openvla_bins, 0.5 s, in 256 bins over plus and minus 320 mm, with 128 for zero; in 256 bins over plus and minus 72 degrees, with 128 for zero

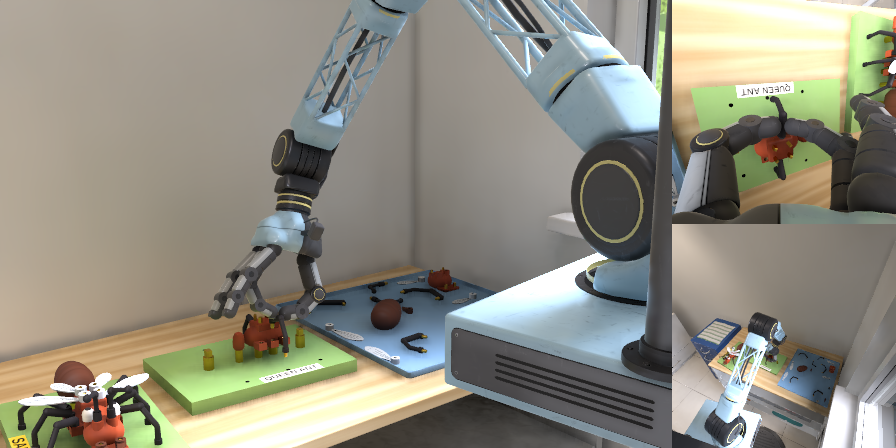R -97 153 1420, -14 97 -20, -87 -22 -45, 3, tips 0 -16 158, 30 95 176, 0 11 160, -30 95 176. Camera 1361, -2 -97 -23

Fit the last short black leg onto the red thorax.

128 133 129 127 126 128 0 128 128 128 128 128 128 128 128 128 128 128 128
